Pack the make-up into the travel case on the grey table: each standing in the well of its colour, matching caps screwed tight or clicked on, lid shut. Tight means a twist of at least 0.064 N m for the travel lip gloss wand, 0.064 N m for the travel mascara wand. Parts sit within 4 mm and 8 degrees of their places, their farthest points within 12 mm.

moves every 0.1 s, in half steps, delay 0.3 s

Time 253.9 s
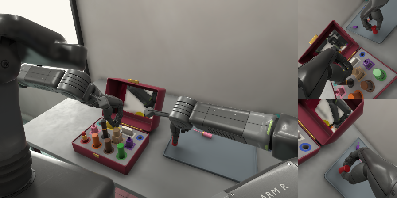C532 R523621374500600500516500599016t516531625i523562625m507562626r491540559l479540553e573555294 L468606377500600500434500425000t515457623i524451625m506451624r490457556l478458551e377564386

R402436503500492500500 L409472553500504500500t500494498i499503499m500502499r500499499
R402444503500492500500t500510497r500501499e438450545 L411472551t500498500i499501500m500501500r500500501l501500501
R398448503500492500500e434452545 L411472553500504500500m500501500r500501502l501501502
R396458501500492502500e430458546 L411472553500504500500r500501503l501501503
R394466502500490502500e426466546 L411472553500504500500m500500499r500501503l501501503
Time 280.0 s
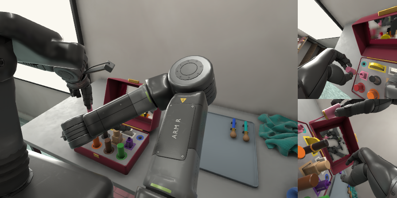C532 R483606377557575535504455589018t515524624i515569626m507543574r490540566l479539560e525548340 L443595389501600500533499406013t515467624i524439625m506440625r490458556l478459552e374529366

R578508498509532518500e526474469
R578510500509534518500e541496476
R580508504511534517500e557520481
R582510506509534518500e569528478
R585510508509532518500
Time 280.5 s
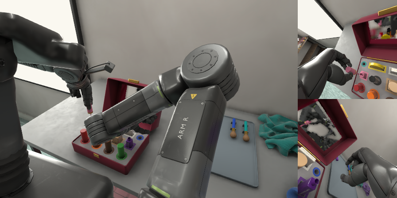C532 R502609376553581525537451579018t515524624i515569626m507543574r490540566l479539560e531540333 L443595389501600499533499406013t515467624i524439625m506440625r490458556l478459552e374529366

R585510512511532517500
R585510514511532517500
R589508517511534517500e552524467
R591508519511534517500e544520468
R593508521511532517500e542524468
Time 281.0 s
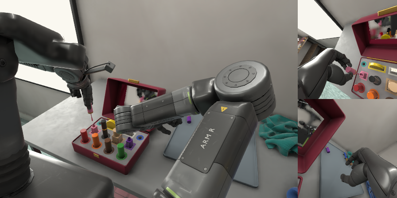C532 R523613378546587518566453559018t515524624i515569626m507543574r490540566l479539560e547546326 L443595389500600499533499406013t515467624i524439625m506440625r490458556l478459552e374529366

R593510521511532517500e542526468
R593510523511532517500e533524474
R596508527511534517500
R598508529511532517500
R596508529511532517500
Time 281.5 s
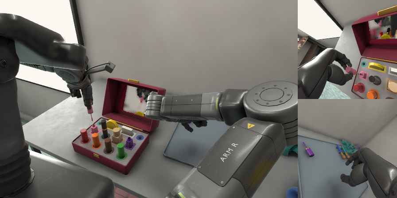C532 R547616384536592514587462532018t515524624i515569626m507543574r490540566l479539560e559552318 L443595389500600499533499406013t515467624i524439625m506440625r490458556l478459552e374529366

R598510529511532517500e512522499
R596510531511532517500
R598508531511532517500
R598510529511534517500
R596510529511532515500
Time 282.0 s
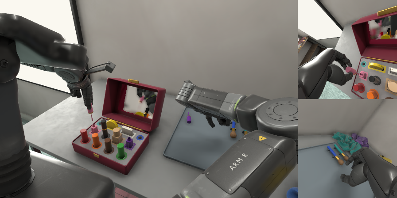C532 R572619392524596513597476502018t515524624i515569626m507543574r490540566l479539560e565558314 L444595389500600500533499406013t515467624i524439625m506440625r490458556l478459552e374529366

R590508527511530515500
R579506524509528514500
R567504521509524512500
R551504517507518510500
R537502512504512506500
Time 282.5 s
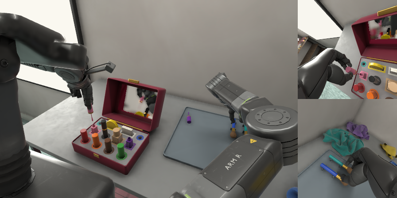C532 R597623399513598516596492472018t515524624i515569626m507543574r490540566l479539560e564566319 L444595389500600500533499406013t515467624i524439625m506440625r490458556l478459552e374529366

R520500507502508502500 Lt499494499i499505499m501503499r500499500
R506496502502504500500 L498498498500500498500
hold
R498496498
Lt502492498
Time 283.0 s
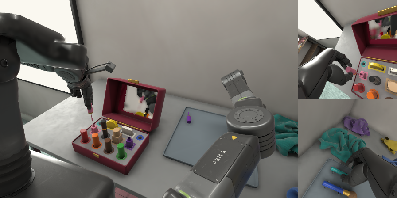C532 R608624403508598518592500460018t515524624i515569626m507543574r490540566l479539560e558572328 L444595389500600499533499406013t515468624i524440625m506440625r490457556l478459552e374529366

hold
hold
hold
R496496498 L496498498
R494494498
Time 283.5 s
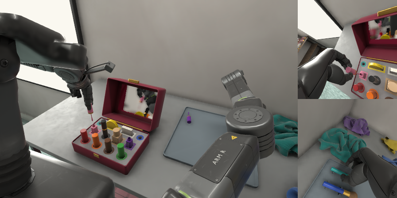C532 R608624403508598519591500460018t515524624i515569626m507543574r490540566l479539560e558573328 L444595389501600499533499406013t514468625i524440625m507440625r490457557l478459552e374529366

L496498500
hold
R498498498
hold
R498500498t500503500i500497500 L498500498
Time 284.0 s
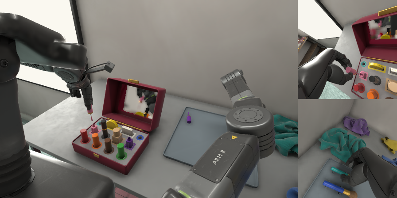C532 R607624403508598519591500460018t515524624i515569626m507543574r490540566l479539560e558572328 L443595389501600499533499406013t514468625i524440625m507440625r490457557l478459552e373530366

R498510498500498500500i500496499l500500499 L498504498502500500500
R500522498500494500500t500508498i500492498m500500498r500500498l500501498e502506498 L498510498504500500500
R500534496t500501500i500498500m500501500r499500500l500501500 L500512498
R500538496t500504499i500496499r500500499l501500500 L498510498
R498536496t500498501i500503501r500500501 L498510498
R498524498m500500501 L498510498t503492498i499504498
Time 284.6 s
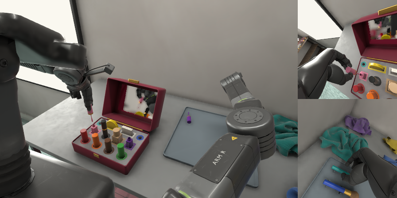C532 R608627403508598519592500462009t515529624i516564624m507543573r490540565l478539559e558573327 L443597389501600501533501406013t514468625i524440625m507440625r490457557l478459552e374530366

R498512498 L498510498
L498510498
L498510498
Ri499500500 L498510498
L498516498
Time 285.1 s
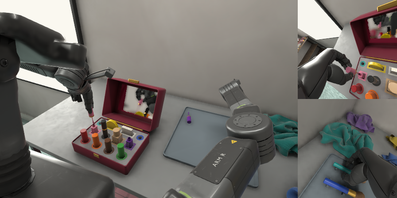C532 R608635403508598519592500462012t515528624i516566625m507544574r490540566l479539559e559577327 L443600389501600501533501406013t516468625i524440625m507441625r490457557l478459552e374531367

L498526498
L498532498
L500534498t500492498
L500532498
L498528498e509508510
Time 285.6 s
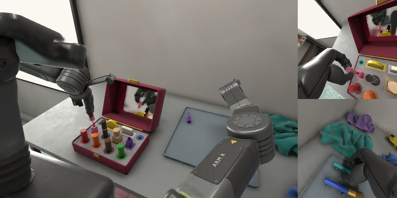C532 R608635403508598519592500462013t515527624i515566626m507544574r490540566l479539559e559577327 L443605389501600501533501406013t516468625i524440625m507441625r490457557l478459552e375532369

L498516498e504502504
hold
Lt500491497m499503499
Lt501490497i499506498m499504499
Lr500500499
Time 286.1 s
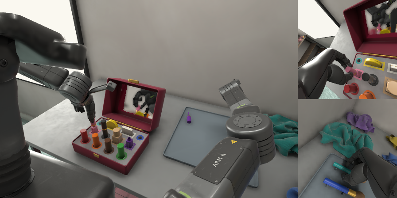C532 R608635403508598519592500462013t515527624i515566626m507544574r490540566l479539559e559577327 L443611389501600502533501406013t516468624i524440625m507441625r490457557l478459552e378534371

Rt500506500i501494500 L498506498500514500500t501488497i499507498m500505498l500500499
R498498500 L496506498500544500500t501488496m500506498
R498498500i501494500 L496506498498574500500i499508498
Rt500505500i501494500 L496506498498596500500e395548489
Rt500505500i500495500 L496504498500604500500t499489497m500505498
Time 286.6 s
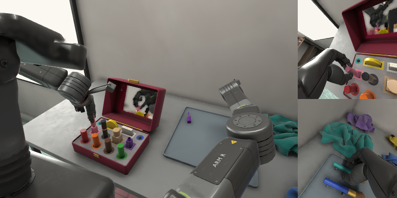C532 R608635403508598519592500462009t515530625i515563626m507544574r490540566l479539559e559577327 L444611389501600502526501404011t515467624i524440625m506441625r490457556l478459551e377535371

Rt500501499i500498499 L496498498500604498500t499487496
Rt501506498i501494498m500500499r500500499 L498500498500600498500e415562478
Rt501511496i502488496m500500497r500500497l500500498 L498500500500590498500
Rt501515495i502486495 L498498500500584498500
Rm500500497r500500497l501500497 L500498500500582498500
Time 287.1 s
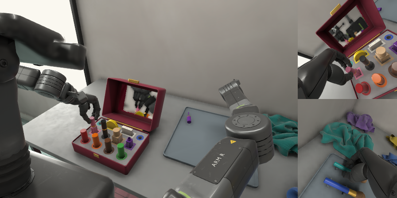C532 R608635403508598519592500462003t515534625i516559626m507544574r490540566l479539559e559577328 L443612389501600499445500416011t516467624i524440625m506442625r490457556l478459551e353547368

Ri503486495m500500497r500500497 L500500500500582498500e489560517
Rm500500497l501501498 L500500500500584498500e504570530
Ri502486495m500500497r500500497l500500498 L498500500500588500500
L498500498500594500500
Rm500500497r500501497l500500498 L500500498500602500500
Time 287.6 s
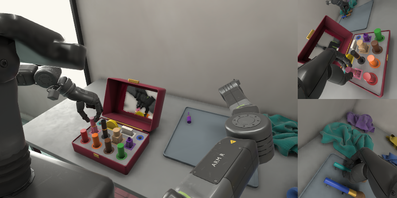C532 R608635403508598519592500462001t515535624i517557625m507544570r490540561l479539556e559577328 L443612389501600498403501476011t516467624i524440625m506442625r490457556l478459551e343560367

L500500498500608500500
Rt502515495m500500497l500501498 L500500498500610500500e585510550
Rm500500497r499501498 L500500498500614500500
L500500496502614500500e602500543
L500500496502612502500
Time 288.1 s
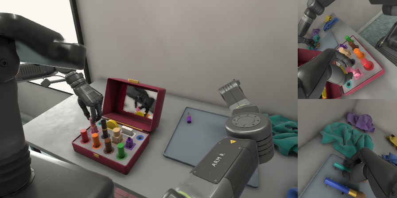C532 R608635404508598519592500462001t515535624i516557625m507544566r490541558l479540553e559577328 L443612389500600498419501559011t516467624i524440625m506442625r490457556l478459551e353570377

Rm500501499r500502499l500501499 L498500498502612502500e600498527
L498500498500612502500e591482515
L500500498502612502500e584446502
L500500498502610500500e578422490
L498498498502606500500e567414480
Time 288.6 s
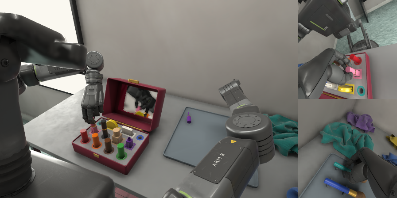C532 R608635404508598519592500462001t515535624i516557625m507545563r490542556l478541551e559577327 L444612389499600499507501600011t516467624i524440625m506442625r490457556l478459551e377571387

L496498498500592500500e549430477
L496500498500568500500e531458484
L498500500500536500500
L498498500
hold
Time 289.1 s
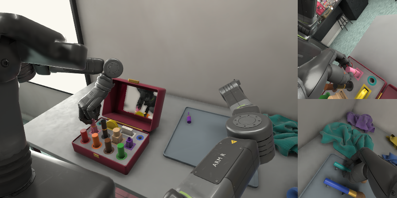C532 R608635403508598519592500462001t515535624i516557625m507545563r490543556l478541551e559577327 L444612389498600501582501557011t515467624i524440625m506442625r490457556l478459551e394554384

Li498507497m500504499
Lt500490497i498506498m500503499
Lt500496499i499502499m500501499
L498496498t500501500i501500500m500499500
Lt500501500i501499500m500499500
L498498498500498500500t500502500i500498500m500498500
L498498498500474500500t500502500i500498500m500497500
L498498498500444500500t500504500i500495500m500494500r500500501l500500501e490502501
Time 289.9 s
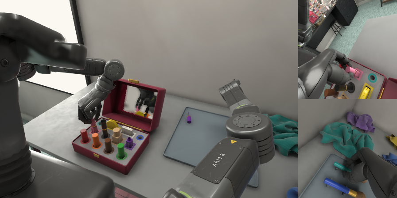C532 R608635403508598519592500462001t515535624i516557625m507545563r490543556l478541551e559577327 L444612389498600501587501549014t515469624i525439625m506440625r490457556l478459551e395551383

L496498500500418500500i500495500m500494500r500501504l500501503
L496498500502404500500i499496500l501503504e464502500
L496498500500396498500r500502506l501502505
L498498500500394498500r500500504l501501503
L496500500500396498500r500500504
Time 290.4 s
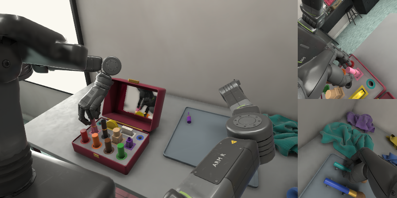C532 R608635403508598519592500462001t515535624i516557625m507545563r490543556l478541551e559577327 L444612389498600500559501581024t515473624i525434625m506434625r490458558l478459553e393552383

L498498500500394500500r500500502l500500502e409532493
L498498498500396500500r500500502
L496498498500396500500r500500502l500500502e405530477
L496498498502396500500
L498498498502396498500r500501501l500500501e418496456
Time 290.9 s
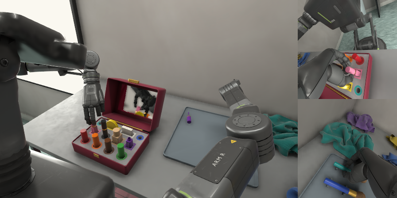C532 R608635403508598519592500462001t515535624i516557625m507545563r490543556l478541551e559577327 L444612389498600499468501595026t515473624i524433625m506433625r490459564l479461557e374555382

L498498498502394498500
L500496496500396498500e445468449
L500496496500404498500
L500496498500414500500
L500498498500420500500e500434460
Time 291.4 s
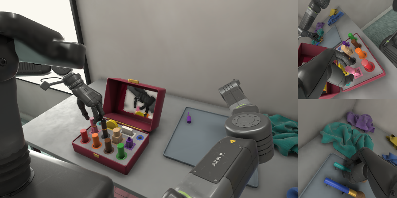C532 R608635403508598519592500462001t515535624i516557626m507545563r490543556l478541551e559577328 L443612389500600499405500530026t515473624i524433625m506433625r490460566l478461559e352557372

L500498498500426500500e512438469
L500496496500432500500e515462483
L500498498500432500500e514486501
L500500500500426500500e517502517
L500498500502420500500e530510533
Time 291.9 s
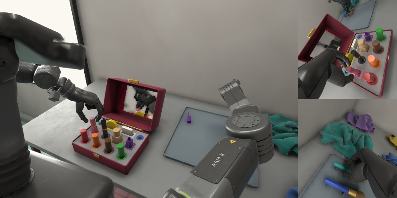C532 R608635403508598519592500462001t515535624i516557625m507545563r490543556l478541551e559577328 L443612389501600499409500459026t515473624i524433625m506433625r490460566l478461559e347543361

L500498498502412502500e549516548
L502496500500404500500e575500548
L502498500500396500500
L502496498500392500500
L500498496500394502500e617456514
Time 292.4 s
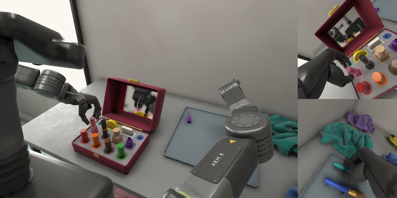C532 R608635403508598519592500462001t515535624i516557626m507545563r490543556l478541551e559577328 L443612389500600500457500410026t515473624i524433625m506433625r490460566l478461559e353543366

L498500498498394502500
L498498498500402502500
L500498498500414500500e580482498
L498498498500438500500
L498498498500470500500
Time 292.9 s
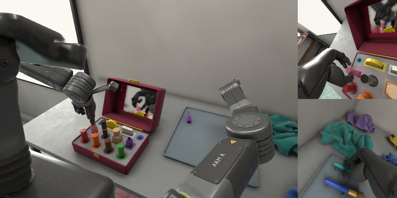C532 R608635403508598519592500462001t515535624i516557625m507545563r490543556l478541551e559577328 L443612389500600500547500412026t515473624i524433625m506433625r490460566l478461559e380535372

hold
hold
L498498500500500500500
Lt500498500i500502500m500502500
L498500498t500496500i500504500m500504500
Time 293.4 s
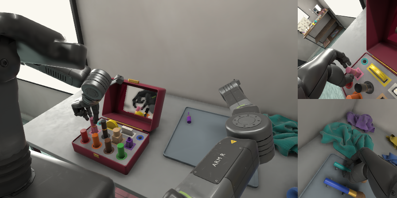C532 R608635403508598519592500462001t515535624i516557625m507545563r490543556l478541551e559577328 L444612389500600500576500434026t515473624i524433625m506433625r490460566l478461559e391533372

Lt500496500
Lt500496500i500504500m500504500
Lt500496500i500504500m500504500
Lt500496500i500504500
Lt500501500i500504500m500504500
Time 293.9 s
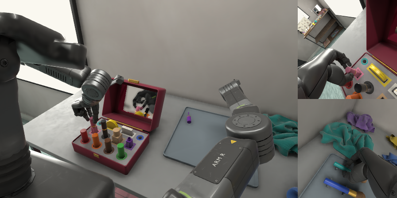C532 R608635403508598519592500462001t515535624i516557625m507545563r490543556l478541551e559577328 L444612389500600500576501435018t515470624i524436625m506437625r490460566l478461559e391533372

Lt500497499i500501500m501500500
L498500500500504500500t500491497i499502499m500502499r500500498l501499499
L498500500500530500500t501485495i499504498m500504498r500500497l501499497e482498497
L498500498500560500500t501486496i499506498
L496498498500586500500m500506497r500500497l501500498
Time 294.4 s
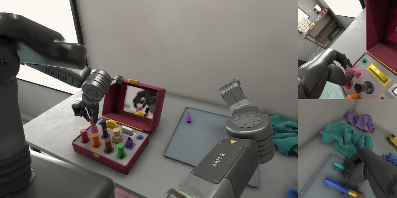C532 R608635403508598519592500462001t515535624i516557625m507545563r490543556l478541551e559577328 L444612389500600500575501434014t515469624i524440626m506440625r490460566l478461559e391533372

L496498498498602498500i499507498r500500497l500500498e402522497
L496498498498608498500l500500498
L498498498500608498500r500500497l500500498e383544488
L498500498502608500500
L498498498502608500500r500499497l500499498
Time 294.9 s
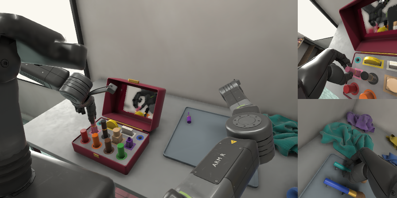C532 R608635403508598519592500462001t515535624i516557625m507545563r490543556l478541551e559577328 L444613389500600499519499402012t516466624i524439625m506440624r491460561l479460555e378535371

L498498500500600498500e411562481
L498498500500592498500
L498498500500588498500r499499499l500499498
L500500500500584498500e472556503
L500498500498580500500e487568519
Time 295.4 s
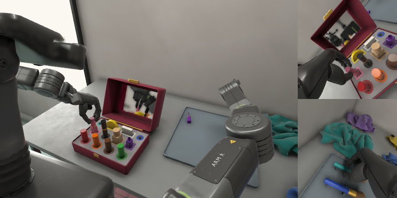C532 R608635403508598519592500462001t515535624i516557626m507545563r490543556l478541551e559577328 L443613389500600500433500426012t516466624i524440625m506440624r491459558l479459552e350548367

L500498500498586500500m499505498r500499499e500580532
L498498500500590500500e516574535
L498498498500598498500
L500500498500606500500
L500500498500608500500
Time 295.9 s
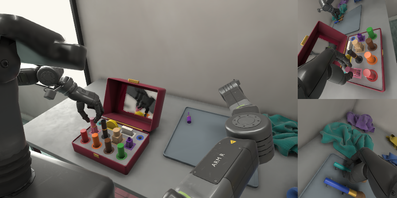C532 R608635404508598519592500462001t515535624i516557625m507545563r490543556l478541551e559577328 L443613389500600500400500492012t516466624i524440625m506440624r490458556l478458551e344564369

L500498498500608500500e583508548
L500498498500604498500
L500498498502590498500
L500498498502564500500
L498498498500530502500
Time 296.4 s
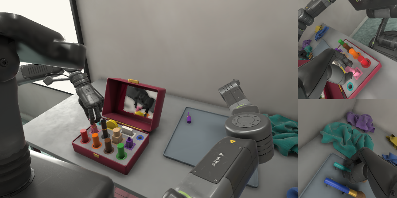C532 R608635404508598519593500462001t515535624i516557626m507545563r490543556l478541551e559577328 L443613389500600499434500576011t516466624i524439625m505440624r490458556l478458551e357573380

L498498498500508502500
Le502496500
hold
hold
Lt500491497i499505498m500504498
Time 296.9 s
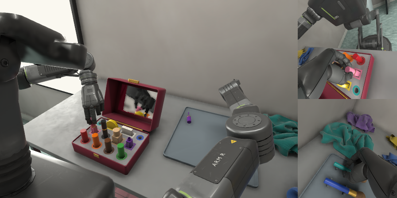C532 R608635404508598519592500462001t515535624i516557625m507545563r490543556l478541551e559577327 L443613389500600500467500594011t516466624i524439625m505440624r490458556l478458551e369574385

L498496498t500497499i500502499m500501499
Lt500501500i500499500m500499500
L498496498500496500500t500501500i500498500
L500498498500472500500t500501500i500498500m500498500
L500498498500444500500t500502500i500498500m500497500e455496482
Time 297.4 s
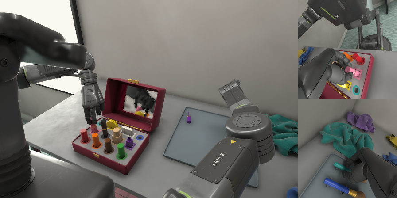C532 R608635403508598519592500462001t515535624i516557625m507545563r490543556l478541551e559577327 L443613389500600500467500594013t516467624i524439625m505440624r490458556l478458551e369573385

L498498498502418500500t500505500i500496500m500495500r500501501l500501501
L496496498502404500500r500503503
L498498498500398498500i500497500m501497501r500502506l500501504e426490458
L500498498500398498500
L500498498500402498500l501501506
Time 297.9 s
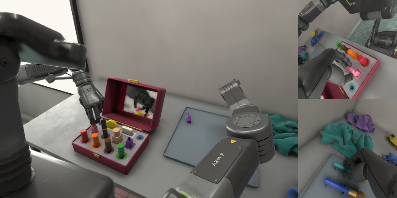C532 R608635404508598519592500462001t515535624i516557625m507545563r490543556l478541551e559577327 L443613389499600500430499571021t516471624i524435625m506435624r490458557l478459551e360572381

L500496498500404498500r500500502
L500496498500408500500t499501500r500500502l500500503e474470471
L500498496500412500500r500500502l500500502
L500498498500414500500r500500502
L500500498500412500500r500500502
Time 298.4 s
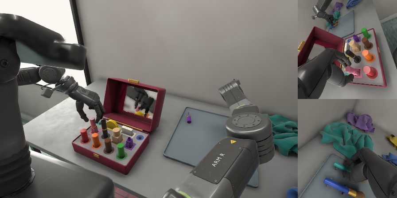C532 R608635403508598519592500462001t515535624i516557626m507545563r490543556l478541551e559577327 L443613389500600500400500490025t516473624i524433625m506433625r490460563l479461558e344569371

Rt502514496l500501500 L500498500500410500500
L502496500500404500500e559454527
L502496498500398500500
L500496498502394500500e600442533
L500498498502396500500
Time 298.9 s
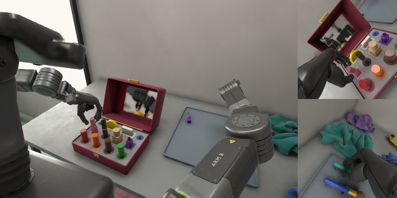C532 R608635404508598519592500462001t515535624i516557625m507545563r490543556l478542551e559577328 L443613389500600500436500423026t515474624i524433625m506433625r490460566l478461559e347561370

L500498500500394502500
L500498498498396502500e607464518
L500500498498398502500e606446496
L500498498500400500500e595438481
L498496498500408500500e581446476
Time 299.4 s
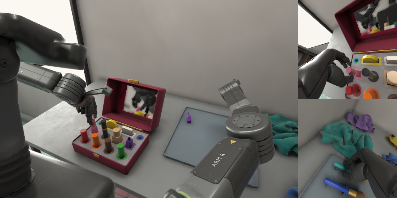C532 R608635403508598519592500462001t515535624i516557626m507545563r490543556l478542551e559577328 L443613389500600500524500403026t515474624i524433625m506433625r490460566l478461559e370549378

L498496498500428500500e559466481
L498498498500458500500
hold
hold
hold
